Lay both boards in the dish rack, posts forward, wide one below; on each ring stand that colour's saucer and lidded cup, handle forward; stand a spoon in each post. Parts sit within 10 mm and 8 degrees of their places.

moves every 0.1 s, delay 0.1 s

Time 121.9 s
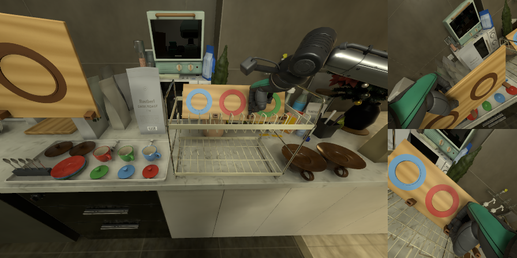C537 R548555345500600506501494600000t521544580i517550625m506543574r490540566l478539559e614527265 L399500312500600509499509400002t515463625i520445625m504447624r488450620l473445608e374521239 E500530

R500502491490500500500i501494498
R500501491491500500500i500497499
R500500492492500500500
R500499493492500500500i499500500
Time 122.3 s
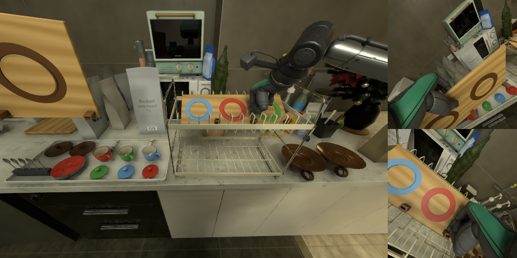C537 R548556341500600493501507600000t521544580i518544623m506543574r490540566l478539559e613526266 L399500312500600509499509400002t515463625i520445625m504447624r488450620l473445608e373521239 E500530

R500500494492500500500i500502501
R500501495492500500500
R500502497494499500500i500502501
R501502499495500500500i499502501
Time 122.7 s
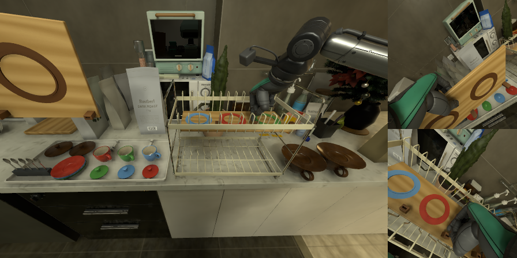C537 R548556338500598482501518598000t521544580i518546624m506543574r490540566l478539559e611525268 L399500312500600509499509400002t515463625i520445625m504447624r488450620l473445608e373521239 E500530

R501503499496500500500e497496502
R500504499496500500500
R500503498497500500500
R500502496497500500500
